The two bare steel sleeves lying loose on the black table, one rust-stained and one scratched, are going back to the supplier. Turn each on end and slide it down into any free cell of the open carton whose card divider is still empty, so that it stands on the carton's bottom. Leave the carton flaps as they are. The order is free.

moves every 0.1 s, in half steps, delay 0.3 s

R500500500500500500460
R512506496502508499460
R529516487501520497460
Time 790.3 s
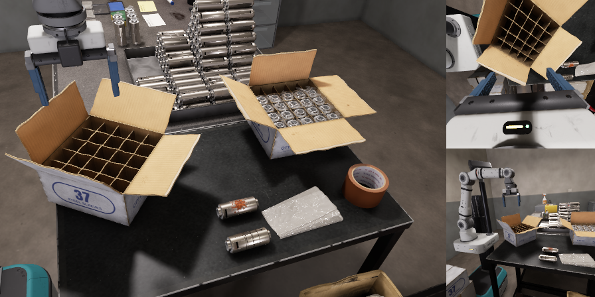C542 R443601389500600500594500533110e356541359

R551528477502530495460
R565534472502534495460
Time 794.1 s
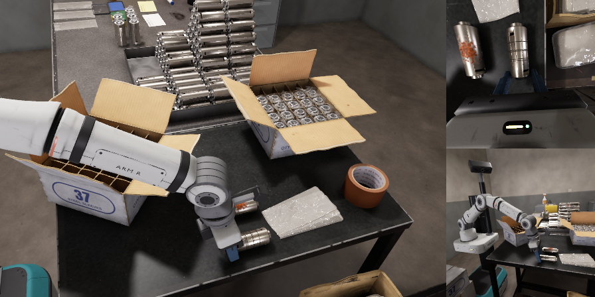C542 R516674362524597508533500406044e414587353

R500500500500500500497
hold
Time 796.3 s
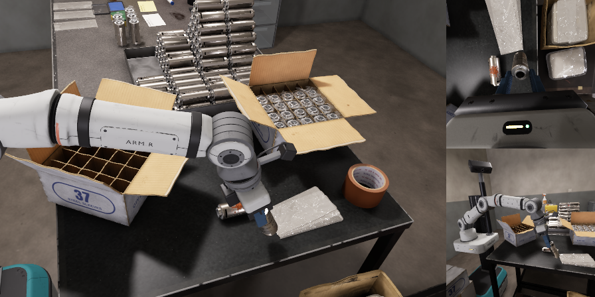C542 R528650366532594513536500407037e417592353

R444432527492490506490
R435426530491490509500
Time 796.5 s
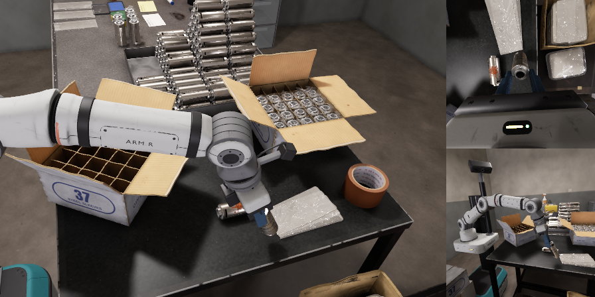C542 R528650366532594512536500407037e417591353

R429422533492490511500
R427422537492490511500
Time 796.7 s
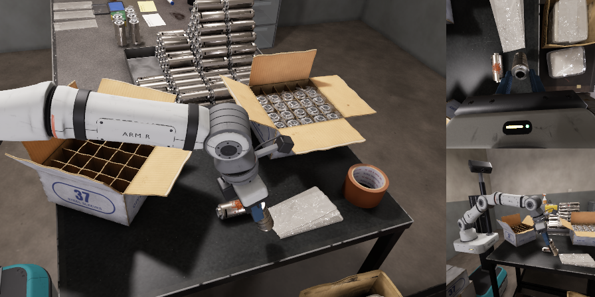C542 R524645368529595512539499408037e414588354

R423426539493490513500
R421430540493488513500
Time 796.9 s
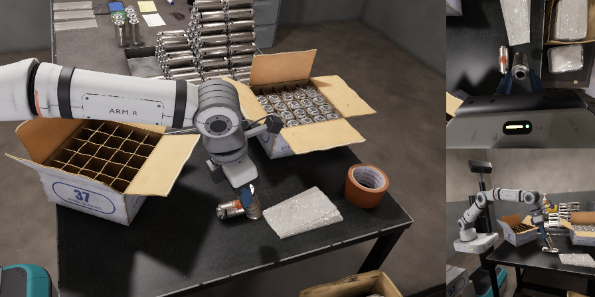C542 R518638371526596510542498409037e410581356

R417436540492488511500
R412444542492488511500
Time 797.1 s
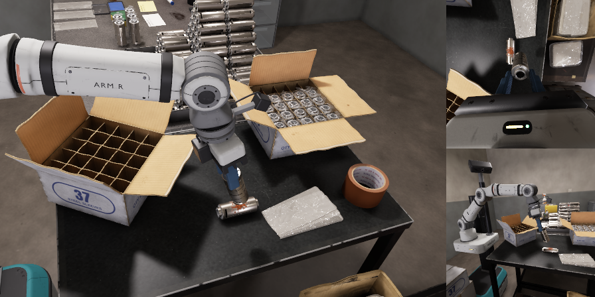C542 R510630374522597508546497411037e405574358

R405460548493488513500
R404478549493490513500
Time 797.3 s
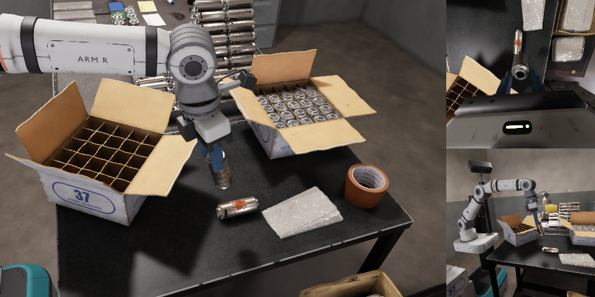C542 R502623378517598506549496413037e400569360

R402500550493490513500
R402516550493488513500
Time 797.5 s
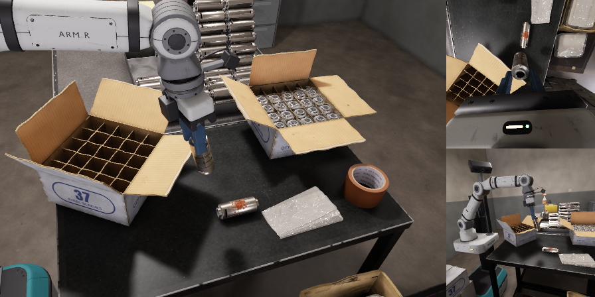C542 R492617383514599503553496415037e394563362

R405532548493488513500
R409540546496490514500
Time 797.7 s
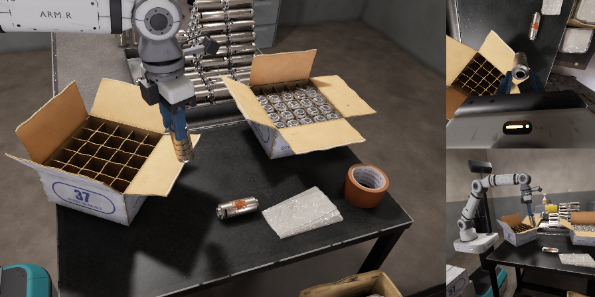C542 R482615388509600501557496418037e388558364

R420540541496490514500
R434534533497490511500
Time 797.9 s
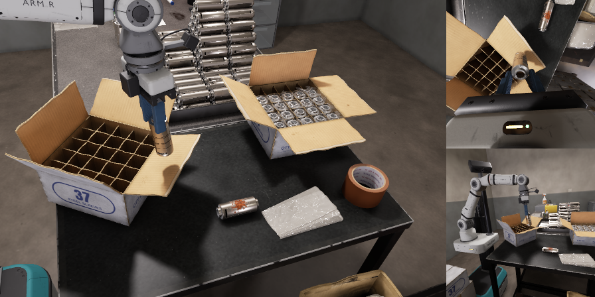C542 R472616393505600499560496420037e381554366

R450526525496492509500
R462516518498494508500
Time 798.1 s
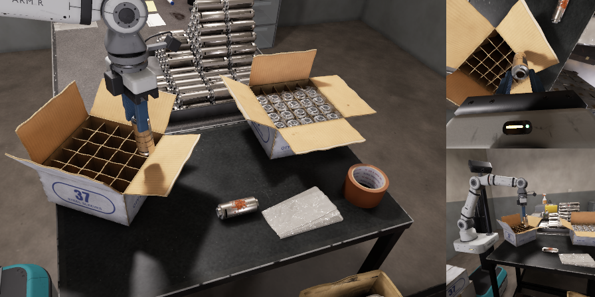C542 R462621398500600497563497423037e376552367

R481508510498496505500
R493502504
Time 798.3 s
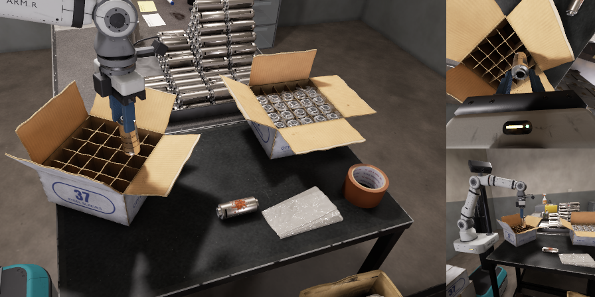C542 R455625401496600495566499425037e374550368

hold
hold
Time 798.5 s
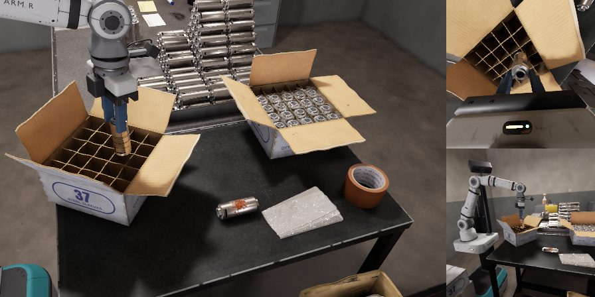C542 R451627403494600494568500427037e373550369

hold
R499502498
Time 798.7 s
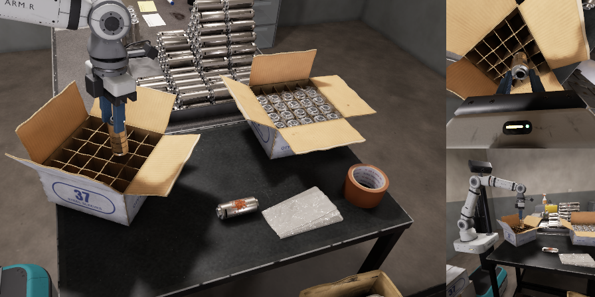C542 R450627404493600493569500427037e372550369

R498506496
R500508496
R499508498
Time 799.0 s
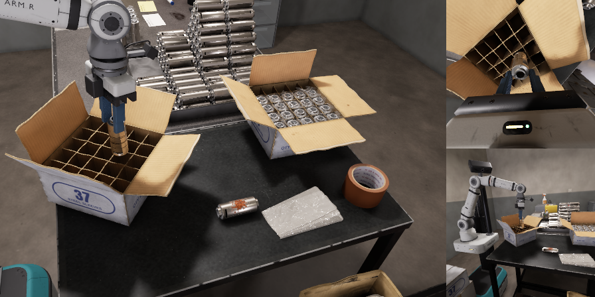C542 R450627404493600494569500427037e372550369

R500510500
R500508500
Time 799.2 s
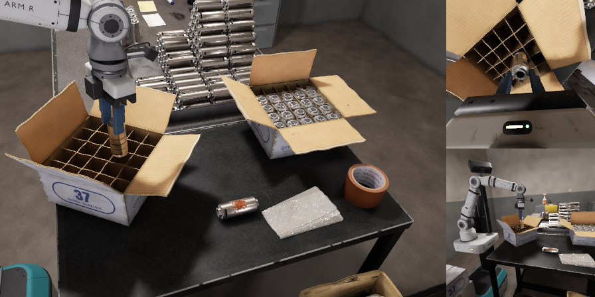C542 R450629403493600494569500427037e372550369

R500508500
R500508500
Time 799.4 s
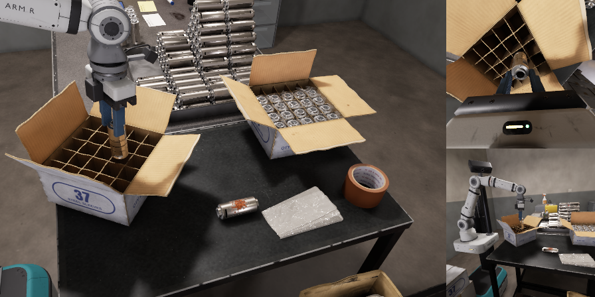C542 R450630403493600494569500427037e373550369

R500508500
R500506500
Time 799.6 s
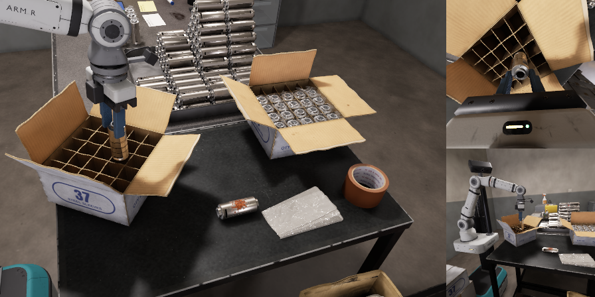C542 R450631403493600494569500427037e373550369

hold
R498500501
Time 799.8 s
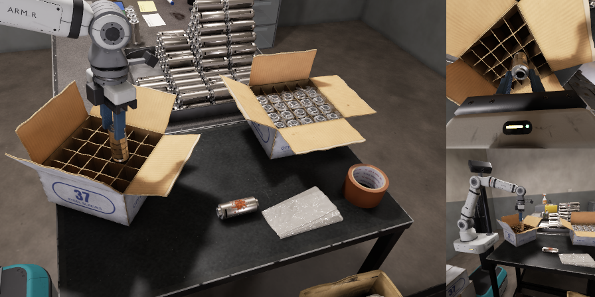C542 R450632403493600494569500427037e373550370

hold
R500498500
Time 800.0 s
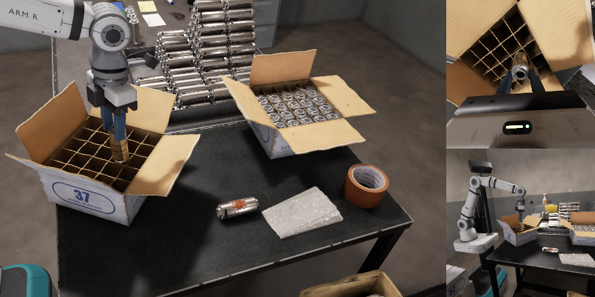C542 R450633403493600494569500427037e373550370

R500500500
R500518500
R500540500
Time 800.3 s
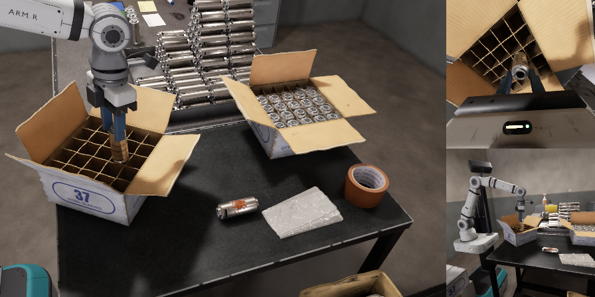C542 R450633403493600494569500427037e373550370

R499554498
R499558498
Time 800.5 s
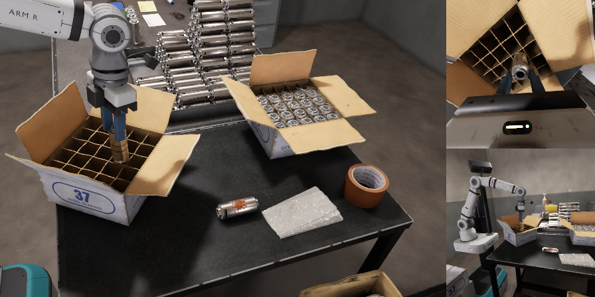C542 R450633403493600494569500427037e373551370

R499552498
R500540500
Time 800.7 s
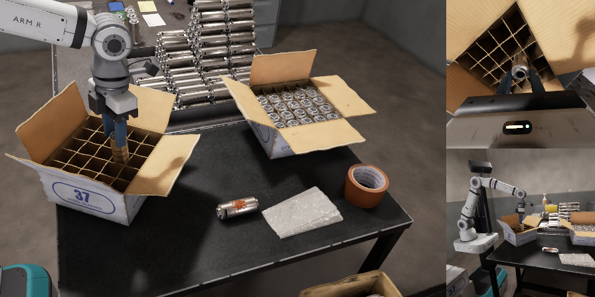C542 R450639403493600494569500427037e374551370

R500526500
R498516501
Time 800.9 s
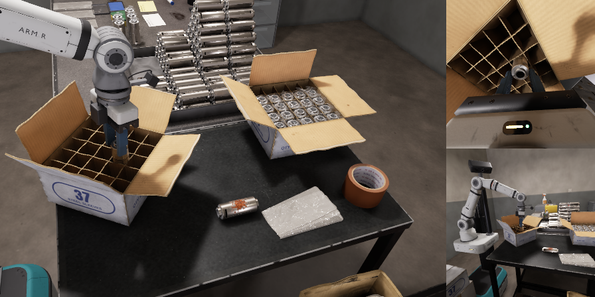C542 R450645403493600494569500427037e376552371

hold
R500500500
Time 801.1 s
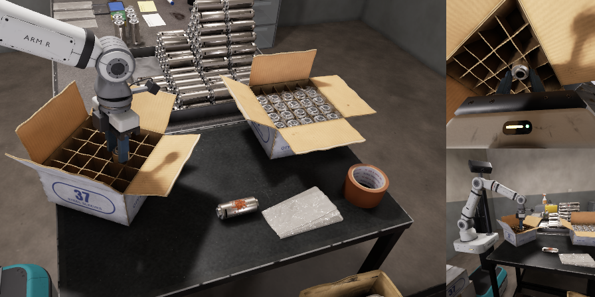C542 R450649403493600494569500427037e377553371

hold
hold
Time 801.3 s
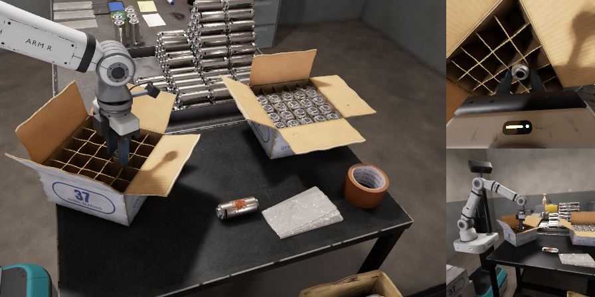C542 R450651403493600494569500427037e378554372

R500500500502500499513
hold
R500500500500500500500
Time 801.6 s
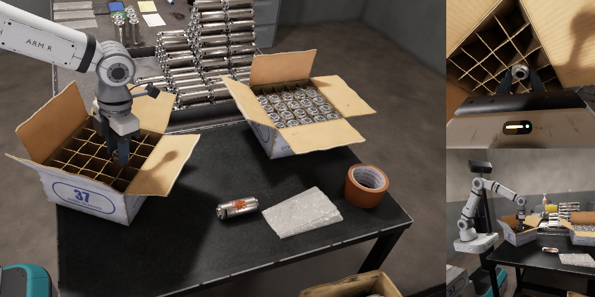C542 R450651403493600494569500427037e378554372

hold
hold
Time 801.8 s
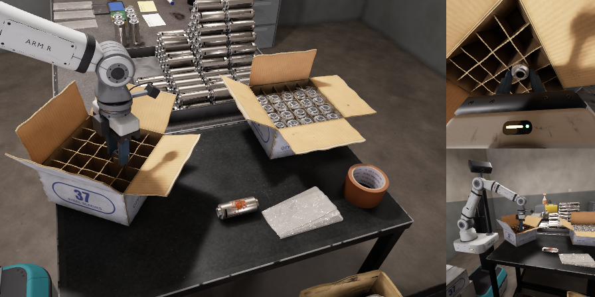C542 R450651403493600494569500427037e378554372

hold
hold
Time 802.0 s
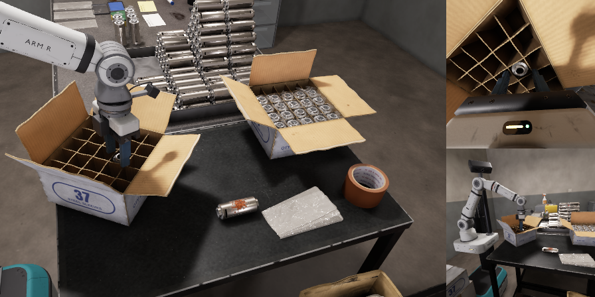C542 R450651403493600494569500427050e378554372

hold
R519482492502504499500
R542462485504508495500
R565448477505512493500
R581446473505514493500
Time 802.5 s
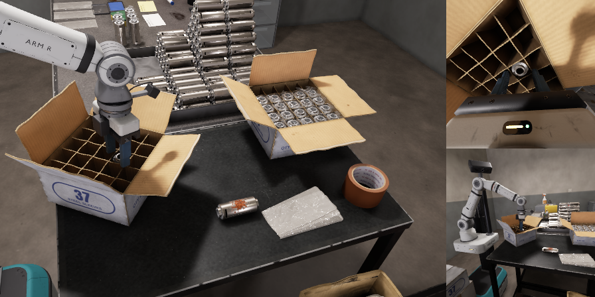C542 R450651403493600494569500427050e378554372

R591448472505514493500
R595456470507514492500
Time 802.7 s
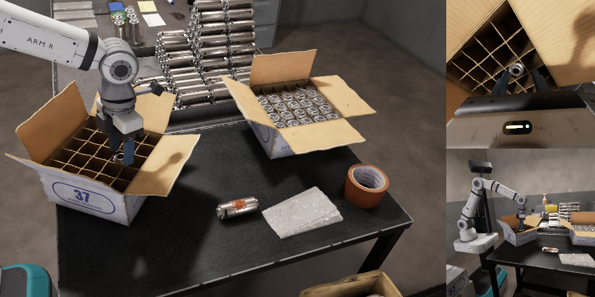C542 R454647402494600496567500425050e379554371

R599464468507514492500
R599476465508514494500
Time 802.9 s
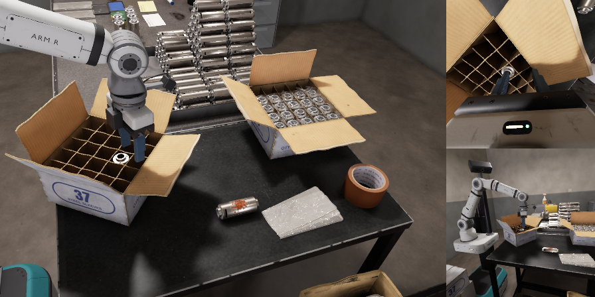C542 R462641399497600498563500422050e382555369

R602494466508514494500
R602510466507514492500
